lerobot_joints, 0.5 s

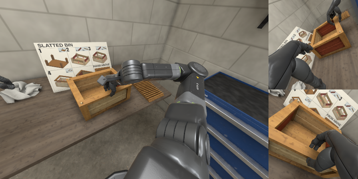R joints -27 96 50 142 63 -77 77, 407 -310 131, 13 6 -99, 96 -27 11, 27, tips 15 27 124, 23 68 125, 7 69 124, -10 43 56, -22 42 51. L joints 88 21 -45 69 105 -82 -44, 578 21 212, 1 -35 -94, -2 94 -35, 96, tips 15 12 123, 21 -106 124, 4 -106 125, -13 -107 122, -28 -104 102. Torso joints 184. Base. Head -54 36. Camera 125 -73 474, 37 -66 -65, -80 -58 13
{"right_j1.pos": -27.2, "right_j2.pos": 95.6, "right_j3.pos": 49.6, "right_j4.pos": 142.4, "right_j5.pos": 62.7, "right_j6.pos": -77.2, "right_j7.pos": 77.3, "right_grip.pos": 28, "right_thumb_x.pos": 15.5, "right_thumb_y.pos": 26.9, "right_thumb_z.pos": 123.7, "right_index_x.pos": 23.5, "right_index_y.pos": 68.4, "right_index_z.pos": 124.6, "right_middle_x.pos": 6.6, "right_middle_y.pos": 68.8, "right_middle_z.pos": 124.0, "right_ring_x.pos": -10.3, "right_ring_y.pos": 43.1, "right_ring_z.pos": 55.8, "right_little_x.pos": -22.2, "right_little_y.pos": 41.7, "right_little_z.pos": 50.6, "left_j1.pos": 87.9, "left_j2.pos": 20.8, "left_j3.pos": -45.4, "left_j4.pos": 68.7, "left_j5.pos": 104.9, "left_j6.pos": -81.6, "left_j7.pos": -43.6, "left_grip.pos": 100, "left_thumb_x.pos": 15.1, "left_thumb_y.pos": 12.0, "left_thumb_z.pos": 123.1, "left_index_x.pos": 21.1, "left_index_y.pos": -105.7, "left_index_z.pos": 124.2, "left_middle_x.pos": 4.0, "left_middle_y.pos": -106.2, "left_middle_z.pos": 125.3, "left_ring_x.pos": -12.5, "left_ring_y.pos": -106.9, "left_ring_z.pos": 121.6, "left_little_x.pos": -28.1, "left_little_y.pos": -104.4, "left_little_z.pos": 102.2, "t1.pos": 183.7, "forward.pos": 0.0, "left.pos": 0.0, "turn_left.pos": 0.0, "pan.pos": -54.5, "tilt.pos": 35.5}

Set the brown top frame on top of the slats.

{"right_j1.pos": -27.1, "right_j2.pos": 95.4, "right_j3.pos": 49.6, "right_j4.pos": 142.6, "right_j5.pos": 62.7, "right_j6.pos": -77.3, "right_j7.pos": 77.3, "right_grip.pos": 46, "right_thumb_x.pos": 15.4, "right_thumb_y.pos": 17.6, "right_thumb_z.pos": 124.8, "right_index_x.pos": 23.3, "right_index_y.pos": 77.4, "right_index_z.pos": 125.7, "right_middle_x.pos": 6.4, "right_middle_y.pos": 77.9, "right_middle_z.pos": 125.2, "right_ring_x.pos": -10.3, "right_ring_y.pos": 42.1, "right_ring_z.pos": 57.8, "right_little_x.pos": -22.2, "right_little_y.pos": 40.8, "right_little_z.pos": 51.6, "left_j1.pos": 88.0, "left_j2.pos": 20.8, "left_j3.pos": -45.4, "left_j4.pos": 68.8, "left_j5.pos": 104.9, "left_j6.pos": -81.6, "left_j7.pos": -43.5, "left_grip.pos": 100, "left_thumb_x.pos": 15.1, "left_thumb_y.pos": 12.0, "left_thumb_z.pos": 123.1, "left_index_x.pos": 21.1, "left_index_y.pos": -105.7, "left_index_z.pos": 124.2, "left_middle_x.pos": 4.0, "left_middle_y.pos": -106.2, "left_middle_z.pos": 125.3, "left_ring_x.pos": -12.5, "left_ring_y.pos": -106.9, "left_ring_z.pos": 121.6, "left_little_x.pos": -28.1, "left_little_y.pos": -104.4, "left_little_z.pos": 102.2, "t1.pos": 183.7, "forward.pos": 0.2, "left.pos": 0.2, "turn_left.pos": 0.0, "pan.pos": -54.4, "tilt.pos": 35.5}
